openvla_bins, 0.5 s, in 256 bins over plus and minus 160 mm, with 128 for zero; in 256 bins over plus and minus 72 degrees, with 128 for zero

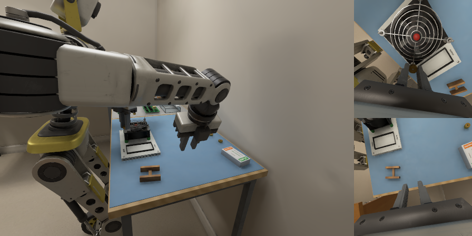R 33 82 480, -19 71 68, 94 -8 34, 26. L -234 35 722, -5 93 36, 85 23 -48, 21. Base. Camera 399, 5 -93 -36

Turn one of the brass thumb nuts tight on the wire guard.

128 128 128 128 128 128 59 128 128 128 125 195 154 1 128 128 128
